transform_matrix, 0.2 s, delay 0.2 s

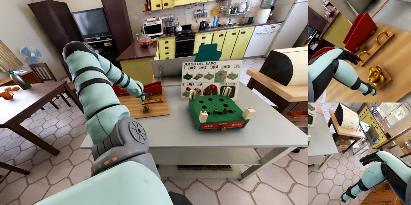R 444 -120 534, 0 0 -100, 100 0 0, 81, tips 13 -10 103, 18 89 104, 3 90 105. L 241 670 104, 0 -1 -100, -40 -92 1, 74, tips 13 4 105, 18 -83 105, 4 -82 105. Base. Head 64 36. Camera 99 80 575, 27 72 -63, 89 -44 -12
right matrix: 0.000 1.000 0.003 0.444 1.000 0.000 -0.003 -0.120 -0.003 0.003 -1.000 0.534; gripper: 0.081; thumb: 0.013 -0.010 0.103; index: 0.018 0.089 0.104; middle: 0.003 0.090 0.105
left matrix: 0.918 -0.398 -0.001 0.241 -0.398 -0.918 -0.006 0.670 0.002 0.006 -1.000 0.104; gripper: 0.074; thumb: 0.013 0.004 0.105; index: 0.018 -0.083 0.105; middle: 0.004 -0.082 0.105
base: 0.000 0.000 0.000
head: 1.118 0.632

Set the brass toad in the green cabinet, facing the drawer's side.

left matrix: 0.914 -0.406 -0.002 0.246 -0.406 -0.914 0.013 0.671 -0.007 -0.011 -1.000 0.075; middle: 0.004 -0.083 0.105
base: 0.000 0.000 -0.001
head: 1.115 0.632
